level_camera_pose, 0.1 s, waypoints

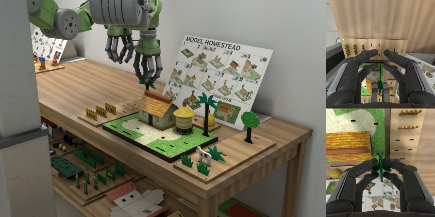R -56 391 1347, -2 100 2, -67 -3 74, 10, tips 18 -13 146, 18 13 146, -18 13 146, -18 -13 146. L -165 349 1460, 0 100 0, 72 0 69, 12, tips 18 14 147, 18 -14 147, -18 -14 147, -18 14 147. Base. Camera 535, 0 35 93, 100 0 0
R486598587498600502433497574010t500500500i500500500m500500500r500500500 L459587615500600500572500569012t500500500i500500500m500500500r500500500 B500500500

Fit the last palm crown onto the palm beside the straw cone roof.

R486592587498600502433497574011i500501500m500501500r500499500 L459587615500600500572500569011
